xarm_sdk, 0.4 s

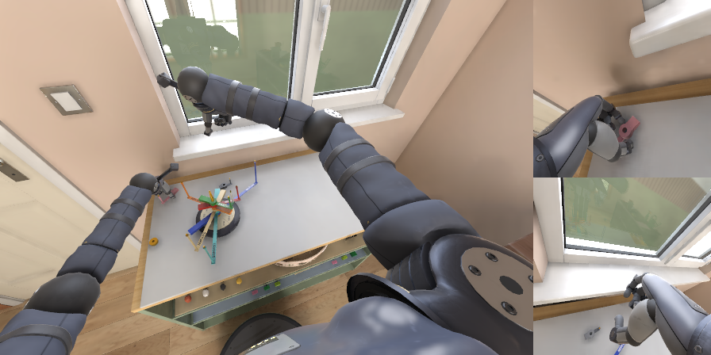R 697 -111 295, 16 14 -98, 72 -70 2, 21, tips 17 22 107, 17 73 107, 7 44 74, -10 41 66, -21 39 60. L 745 129 24, 8 -19 -98, -95 -30 -2, 20, tips 14 -22 124, 15 -71 126, 7 -43 74, -10 -40 66, -21 -39 60. Base. Head -26 46. Camera 122 -35 624, 63 -30 -72, -43 -90 0
right.set_servo_cartesian([696.8, -111.1, 295.1, 178.9, -12.0, 46.2])
right.set_gripper_position(190)
right.move_thumb(17.1, 21.7, 106.8)
right.move_index(16.9, 72.6, 107.5)
right.move_middle(6.6, 43.7, 73.7)
right.move_ring(-9.7, 40.6, 66.4)
right.move_little(-21.5, 39.1, 59.6)
left.set_servo_cartesian([745.4, 129.2, 24.2, -178.8, -12.0, -72.7])
left.set_gripper_position(176)
left.move_thumb(14.4, -22.3, 124.0)
left.move_index(15.1, -71.3, 125.8)
left.move_middle(6.7, -43.0, 73.5)
left.move_ring(-9.8, -40.5, 66.1)
left.move_little(-21.1, -39.2, 59.6)
base.move(0.0, 0.0, 0.0)
head.move(-25.7, 45.9)

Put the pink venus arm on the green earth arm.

right.set_servo_cartesian([697.5, -110.9, 294.5, 179.0, -11.9, 46.2])
right.set_gripper_position(193)
right.move_index(16.8, 72.7, 107.5)
right.move_middle(6.6, 43.7, 73.8)
right.move_ring(-9.8, 40.6, 66.5)
right.move_little(-21.0, 39.4, 59.4)
left.set_servo_cartesian([745.4, 129.2, 21.9, -178.8, -12.0, -72.7])
left.set_gripper_position(110)
left.move_thumb(15.4, -25.9, 124.4)
left.move_index(15.1, -63.8, 124.9)
left.move_middle(6.6, -43.5, 72.9)
left.move_ring(-9.8, -40.5, 66.2)
left.move_little(-21.1, -39.3, 58.8)
head.move(-25.9, 45.9)
